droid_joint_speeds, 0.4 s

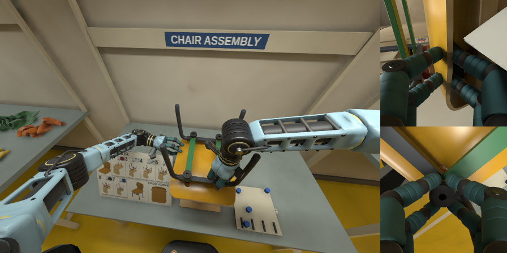R joints 107 37 -107 128 -83 77 -46, 341 -85 1057, 0 0 -100, 69 -72 0, 4, tips 19 -10 129, 19 10 129, -19 12 130, -19 -12 130. L joints 56 36 -82 55 -19 73 61, 512 88 979, -11 -98 -17, 10 16 -98, 1, tips 18 10 130, 19 -7 130, -19 -7 130, -19 11 130. Torso joints 799. Base. Camera 138 7 1502, 71 6 -70, 8 -100 0

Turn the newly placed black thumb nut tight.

[-0.01, 0.01, 0.01, 0.00, -0.01, 0.01, -0.18, 0.83, -0.002, -0.002, 0.001, 0.000, 0.004, 0.001, 0.000, 0.004, 0.000, 0.000, -0.004, 0.000, 0.00, 0.00, 0.00, 0.00, 0.00, 0.00, 0.00, 1.00, 0.000, 0.000, 0.000, 0.000, 0.000, 0.000, 0.000, 0.000, 0.000, 0.000, 0.000, 0.000, 0.000, 0.000, 0.000, 0.000]
